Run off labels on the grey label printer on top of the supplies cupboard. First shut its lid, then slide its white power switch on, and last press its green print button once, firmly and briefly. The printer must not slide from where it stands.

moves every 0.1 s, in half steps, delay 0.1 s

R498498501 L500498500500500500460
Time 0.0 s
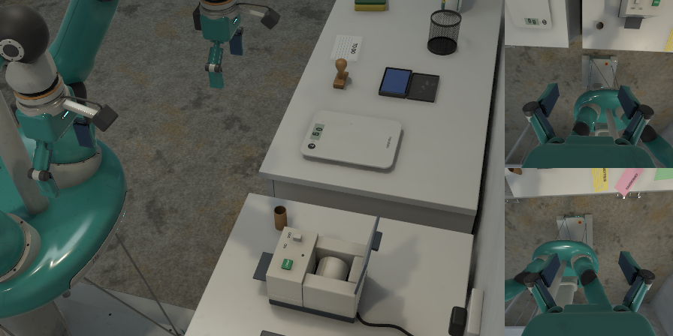C544 R417663424500600500467500406096e355640429 L472680503500600500467500406096e416647541

L511502488497500497460
L531510472493502490460
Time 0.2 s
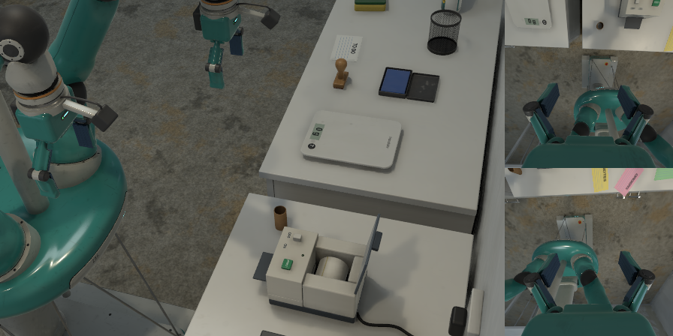C544 R417663425500600500467500406096e354640429 L473680503500600500467500406093e417647541

L554520450488502483460
L570528436486502475460
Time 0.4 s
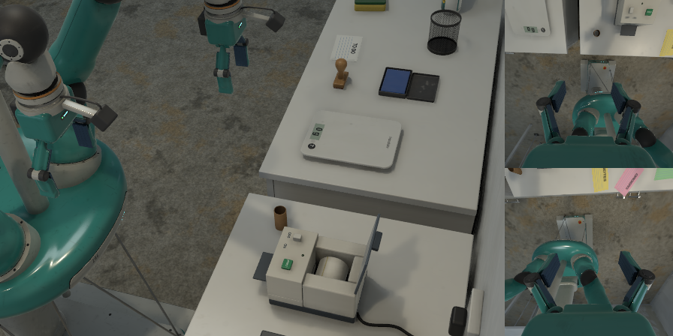C544 R417663425500600500467500406096e354640429 L477682499505600496466498406070e418648540

L576532428483504474460
L578532428483504472460
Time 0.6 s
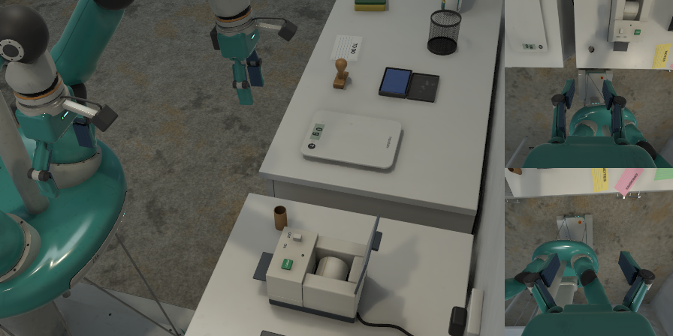C544 R417663424500600500467500406096e354640429 L485686492514599491465496406041e420650537

L580536427483504472466
L578538428481504472500
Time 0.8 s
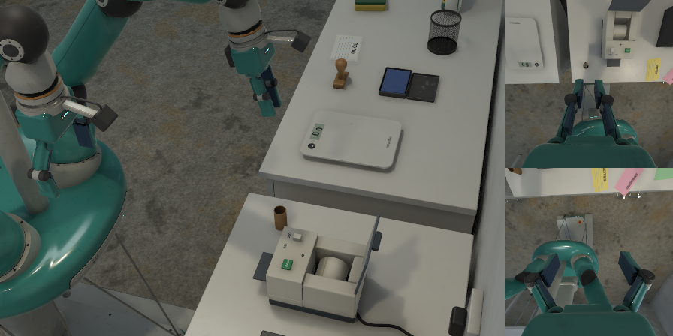C544 R417663424500600500467500406096e354640429 L493689484523596485463494407012e423652534

L578540428480504470500
L577542430482504470500
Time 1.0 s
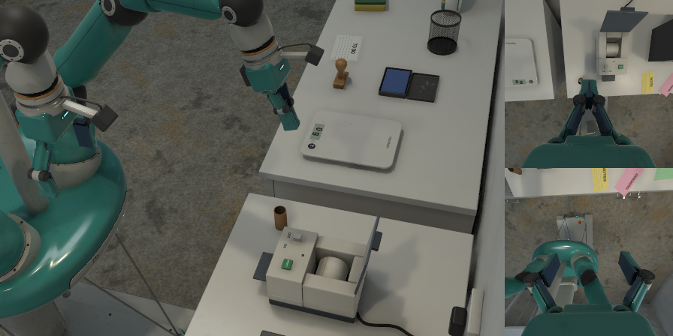C544 R417663424500600500467500406096e354640429 L502694476532592478461492408000e426655531

L575542431483504472500
L575544431481502472500
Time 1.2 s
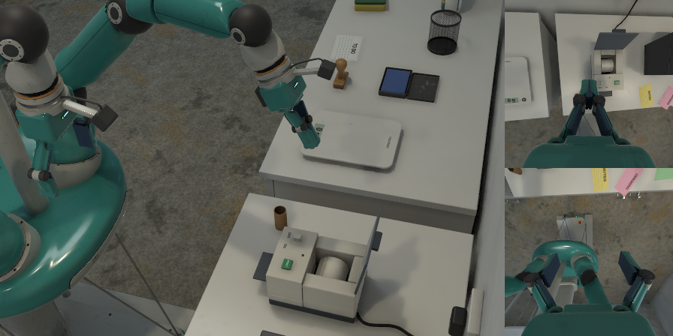C544 R417663425500600500467500406096e354640429 L510699469541587473459491409000e428658528

L575546431480502470500
L575548431480504470500
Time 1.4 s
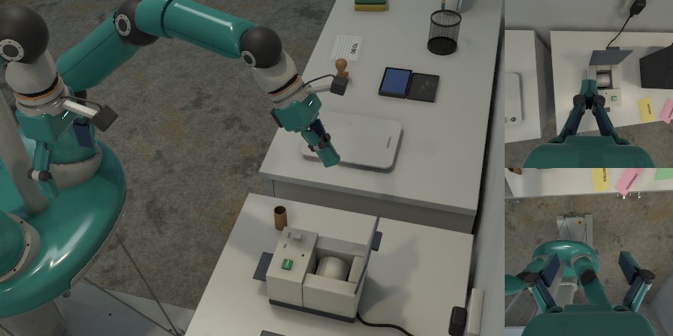C544 R417663424500600500467500406096e354640429 L518704461548581467457488410000e432663524

L570546436483504472500
L564544443484504476500
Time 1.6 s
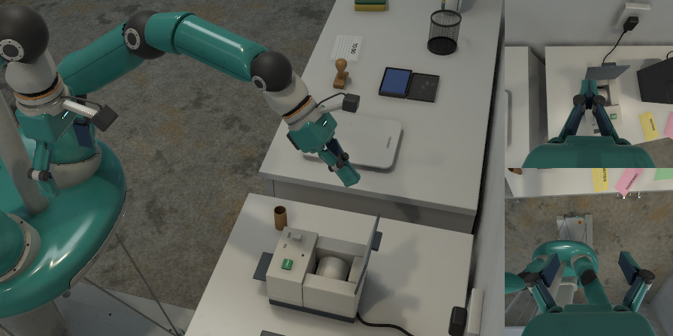C544 R417663424500600500467500406096e354640429 L526710454556573461455487412000e435668521

L552536450487502479500
L539528463488502483500
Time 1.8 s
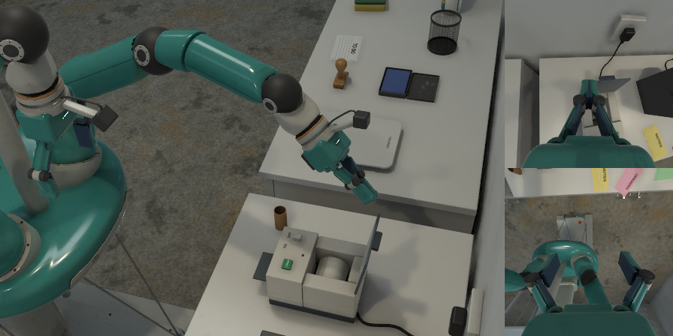C544 R417663424500600500467500406096e354640429 L533715448561567456452486413000e439675517

L525514478492502488500
L510504493
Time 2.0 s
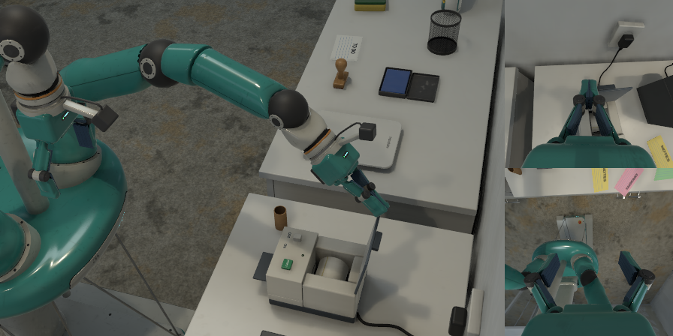C544 R417663424500600500467500406096e354640429 L536718444564562454451486414000e441681514

hold
hold
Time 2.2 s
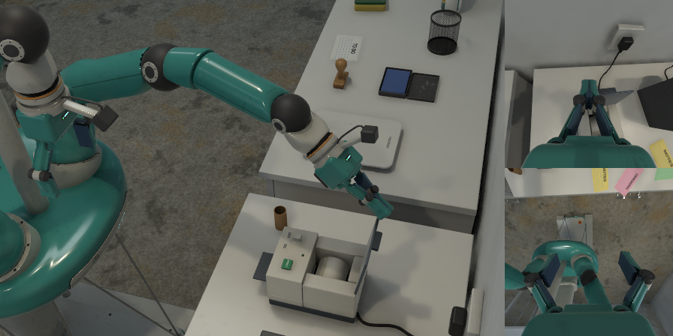C544 R417663424500600500467500406096e354640429 L537718444565560453451486414000e441682513

hold
hold
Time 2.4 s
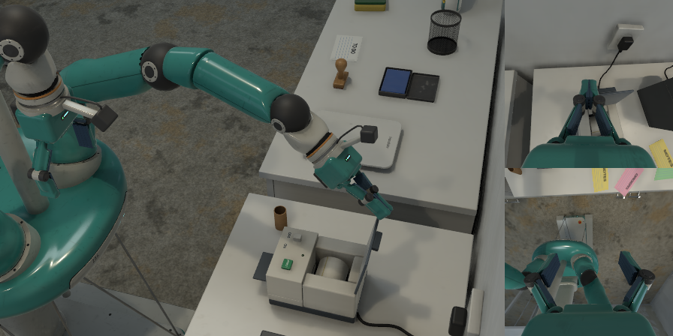C544 R417663424500600500467500406096e354640429 L537718444565560453451486414000e441682513

hold
L497494499
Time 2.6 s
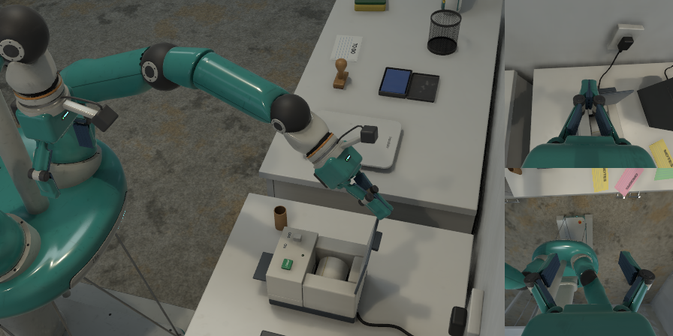C544 R417663424500600500467500406096e354640429 L537718444565560453451486414000e441682514

hold
hold
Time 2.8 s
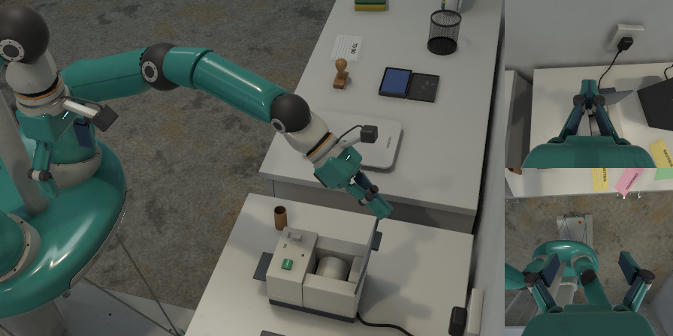C544 R417663424500600500467500406096e354640429 L537718444565560453451486414000e441682513

L500500500
L504512499
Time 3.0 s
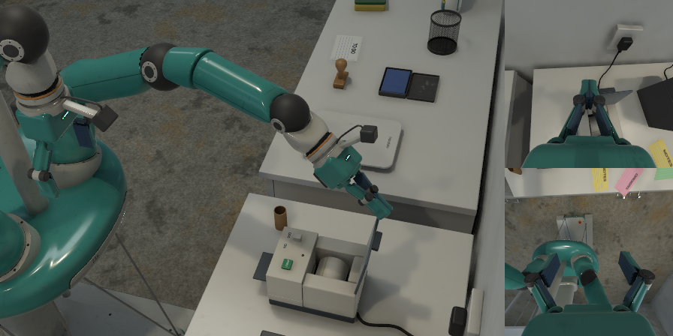C544 R417663424500600500467500406096e354640429 L537718444565560453451486414000e441682513

L506526498
L500522500501500502500
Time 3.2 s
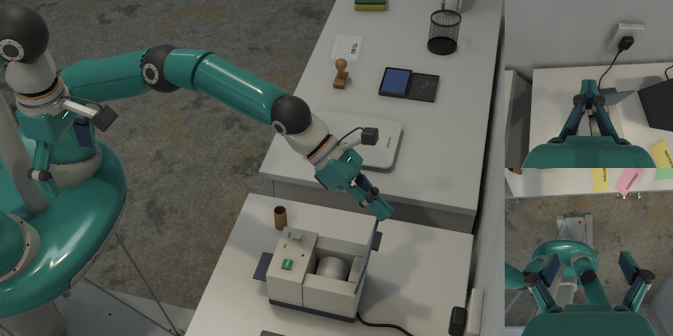C544 R417663424500600500467500406096e354640429 L538720444565560453451486414000e441683513

L490508503502500506500
L479496507504500511500
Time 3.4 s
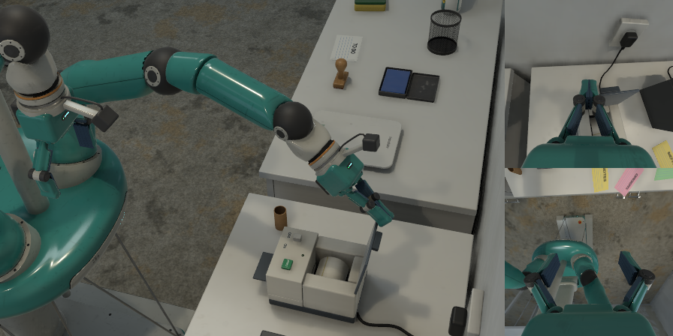C544 R417663424500600500467500406096e354640429 L538722444564561453451486414000e442684513

L468498510505500515500
L459502515508498519500
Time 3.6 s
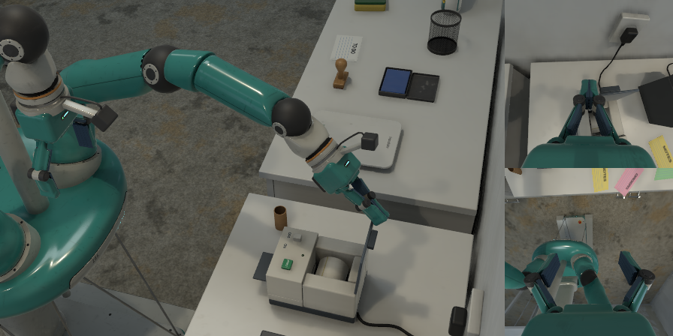C544 R417663425500600500467500406096e354640429 L535722444561565454452485414000e442683513

L451506517513496523500
L445514519515496522500
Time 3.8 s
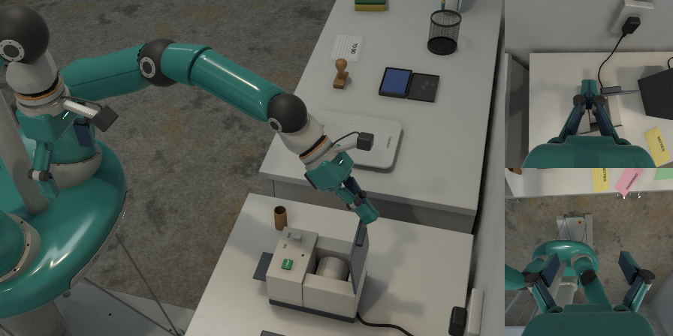C544 R417663424500600500467500406096e354640429 L530723446556571457454484413000e440680514

L443524520515494522500
L447532519515494521500
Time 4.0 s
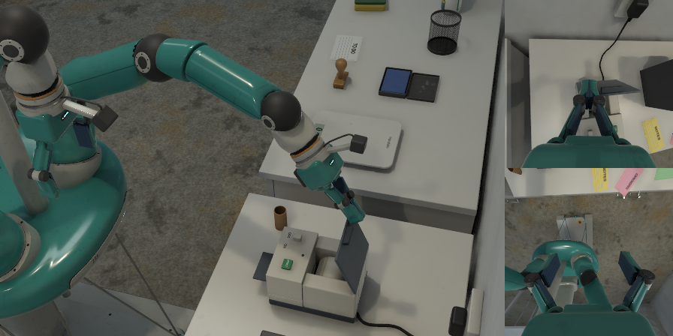C544 R417663424500600500467500406096e354640429 L524725448551577462456486411000e439677515

L454538514516494518500
L464544511517494516500
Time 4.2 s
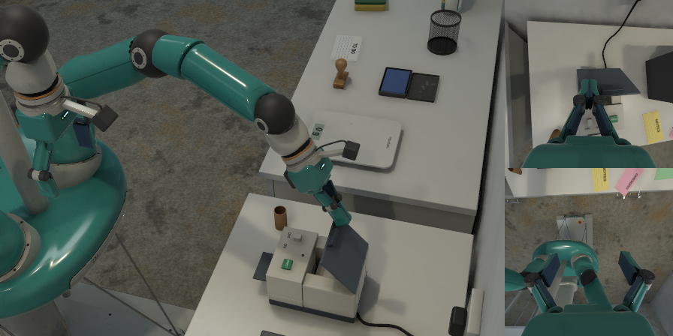C544 R417663425500600500467500406096e354640429 L519729450546583468459487409000e438675515

L471548507519492513500
L480546504518494509500
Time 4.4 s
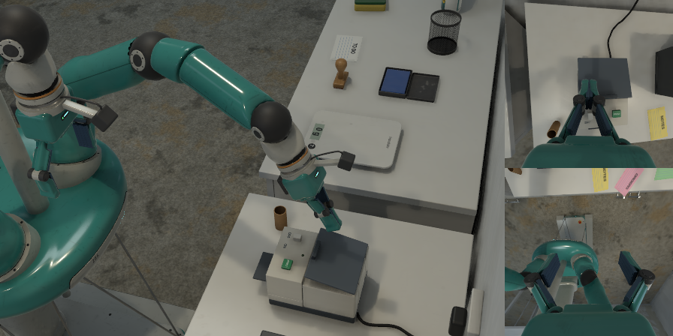C544 R417663424500600500467500406096e354640429 L515734451542587475462491408000e437676514

L488540502514494506500
L494530502512496505500
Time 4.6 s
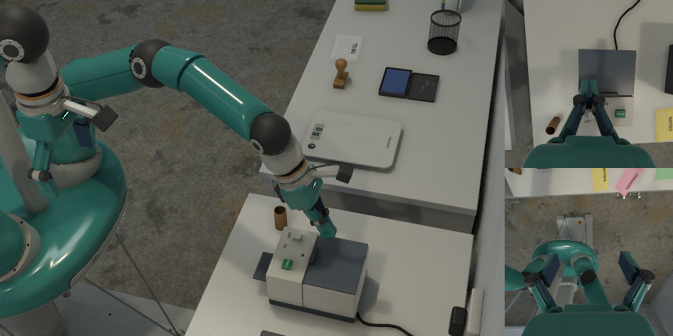C544 R417663424500600500467500406096e354640429 L514739451540590481465496407000e438678511

L498520501508498504500
L500508500504498501500
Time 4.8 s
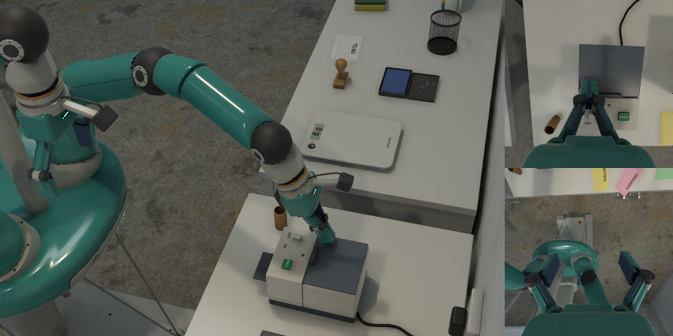C544 R417663424500600500467500406096e354640429 L513743451538591485466499406000e438681509

L500500500
hold
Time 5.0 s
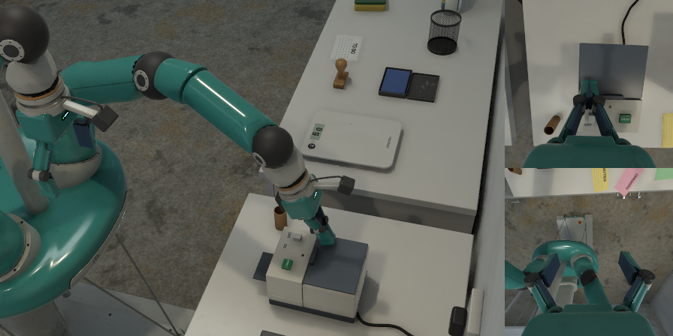C544 R417663424500600500467500406096e354640429 L513743451538591487467500406000e438683508

hold
L490486509501500504500
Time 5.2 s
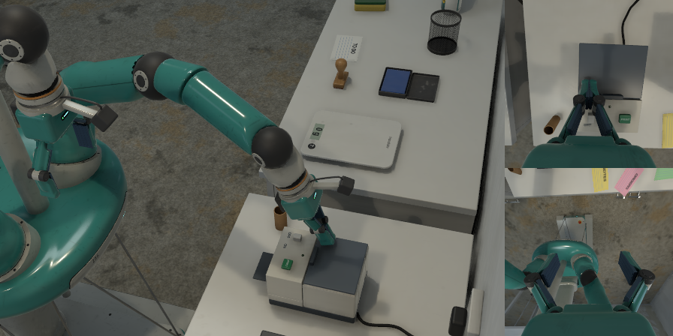C544 R417663424500600500467500406096e354640429 L513743451538591487467500406000e438683507

L477478522502500508500
L461480537503500510500
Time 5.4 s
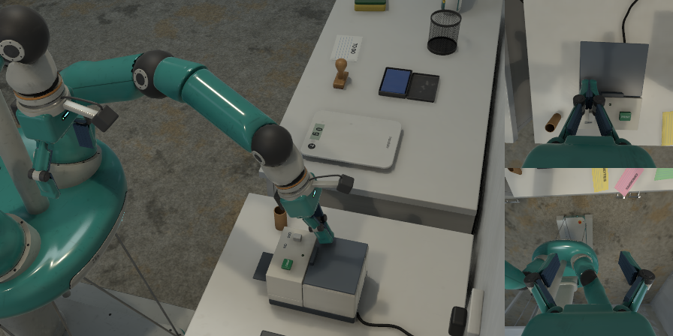C544 R417663424500600500467500406096e354640429 L512742452537592487467500406000e438682508

L451492545504500511500
L456504533503500510500
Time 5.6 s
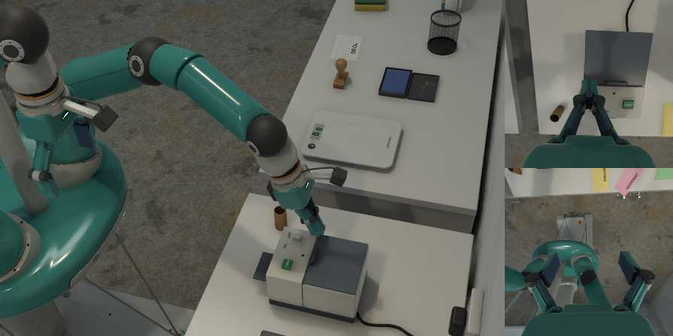C544 R417663424500600500467500406096e354640429 L508741457533594488467500406000e437677511

L464512513502500508500
L477508494
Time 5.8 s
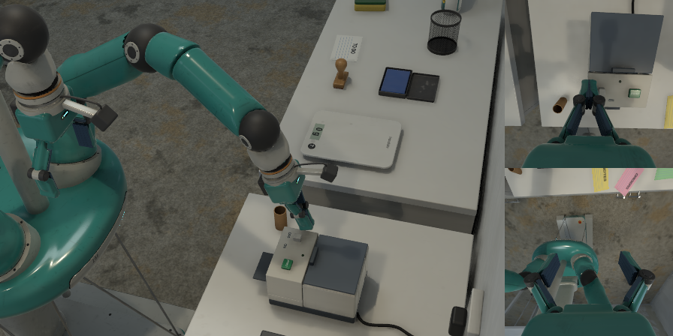C544 R417663425500600500467500406096e354640429 L503742460531595489467500406000e435672515

L486500483
L492498480
